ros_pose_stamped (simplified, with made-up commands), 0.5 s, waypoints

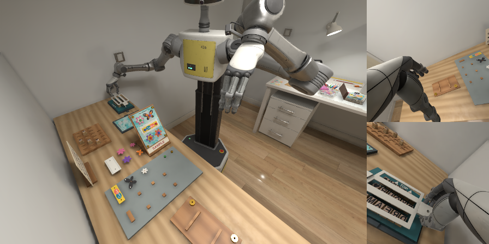R 308 -729 79, 3 0 -100, 96 -28 3, 28, tips 15 29 134, 26 73 135, 7 74 135, -11 47 61. L 593 355 474, 0 0 -100, -100 0 0, 104, tips 9 10 133, 25 -112 135, 7 -113 135, -11 -113 131. Base. Camera 1011 453 712, -65 -43 -63, -52 85 -4
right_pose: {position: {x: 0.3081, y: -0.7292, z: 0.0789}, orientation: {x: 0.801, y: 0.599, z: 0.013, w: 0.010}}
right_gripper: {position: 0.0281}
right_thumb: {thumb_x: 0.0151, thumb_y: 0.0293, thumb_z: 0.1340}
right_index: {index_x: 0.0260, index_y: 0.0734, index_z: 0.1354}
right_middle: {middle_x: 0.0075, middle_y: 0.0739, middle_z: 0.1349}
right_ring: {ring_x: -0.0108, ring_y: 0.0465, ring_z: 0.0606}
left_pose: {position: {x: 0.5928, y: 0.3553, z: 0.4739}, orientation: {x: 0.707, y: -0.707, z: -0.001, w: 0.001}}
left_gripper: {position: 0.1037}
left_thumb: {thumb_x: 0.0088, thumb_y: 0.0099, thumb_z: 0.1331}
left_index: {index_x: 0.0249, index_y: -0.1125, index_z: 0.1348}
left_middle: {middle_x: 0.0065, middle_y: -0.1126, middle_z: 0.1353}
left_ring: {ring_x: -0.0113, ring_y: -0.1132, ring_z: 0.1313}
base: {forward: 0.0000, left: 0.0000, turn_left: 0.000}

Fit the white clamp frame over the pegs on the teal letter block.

right_pose: {position: {x: 0.3087, y: -0.7292, z: 0.0754}, orientation: {x: 0.801, y: 0.598, z: 0.013, w: 0.011}}
right_gripper: {position: 0.0131}
right_thumb: {thumb_x: 0.0141, thumb_y: 0.0564, thumb_z: 0.1250}
right_index: {index_x: 0.0237, index_y: 0.0593, index_z: 0.1313}
right_middle: {middle_x: 0.0060, middle_y: 0.0606, middle_z: 0.1301}
right_ring: {ring_x: -0.0108, ring_y: 0.0460, ring_z: 0.0605}
left_pose: {position: {x: 0.5930, y: 0.3553, z: 0.4738}, orientation: {x: 0.707, y: -0.707, z: 0.000, w: 0.001}}
base: {forward: 0.0000, left: -0.0001, turn_left: 0.000}
